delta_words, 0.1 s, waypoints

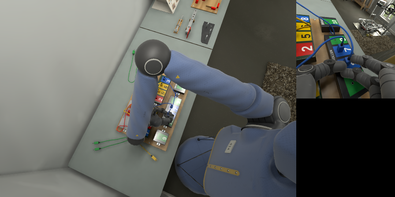R 68 1093 267, 68 60 41, 65 -24 -72, 0, tips 0 -9 157, 15 19 165, -15 -1 156. Base. Camera 2005, -5 95 32, 100 5 0

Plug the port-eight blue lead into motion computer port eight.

R right 2 down 2 near 1 tipaway 0t500516490i500476485m500493495 B501501499
